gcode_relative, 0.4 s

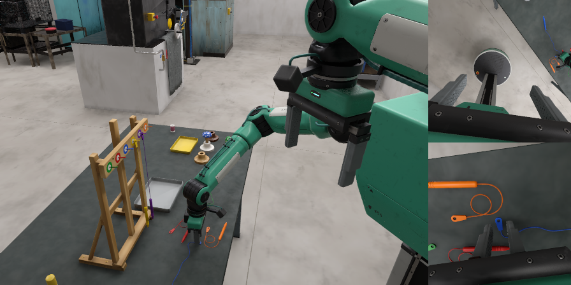R 424 -513 31, 0 1 -100, 58 81 1, 24. L 424 -36 653, 0 0 -100, 0 -100 0, 110. Camera 752 264 914, -39 -78 -50, -89 45 1

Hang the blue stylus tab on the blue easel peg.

T1 G91 G1 X-0.1 Y-0.8 Z-16.2
